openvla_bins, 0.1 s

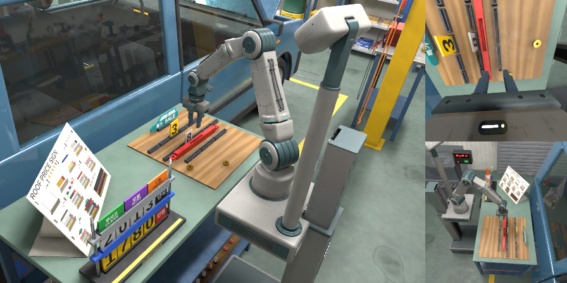R -80 -81 1664, -9 82 56, 83 38 -41, 32. Base. Camera 1905, 9 -82 -56

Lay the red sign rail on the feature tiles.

131 125 146 128 128 128 73 128 128 128
